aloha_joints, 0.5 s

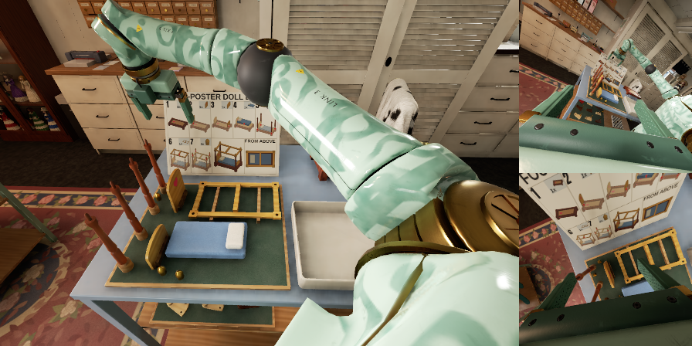R joints 111 23 -96 47 -137 116 41, 669 -303 288, 17 -27 -95, -84 -54 0, 110. L joints -3 52 56 111 -80 104 -54, 353 405 368, 49 -86 -14, -78 -51 36, 110. Torso joints 317. Base. Head -48 40. Camera 131 -63 543, 51 -57 -64, -74 -67 0
[-0.055, 0.903, 0.973, 1.944, -1.404, 1.812, -0.949, 1.00, 1.942, 0.398, -1.682, 0.813, -2.392, 2.019, 0.715, 1.00, 0.317, 0.000, 0.000, 0.000, -0.838, 0.697]

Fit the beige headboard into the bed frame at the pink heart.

[-0.054, 0.903, 0.972, 1.944, -1.403, 1.812, -0.948, 1.00, 1.942, 0.400, -1.681, 0.815, -2.392, 2.018, 0.716, 1.00, 0.317, -0.001, -0.015, 0.048, -0.837, 0.697]
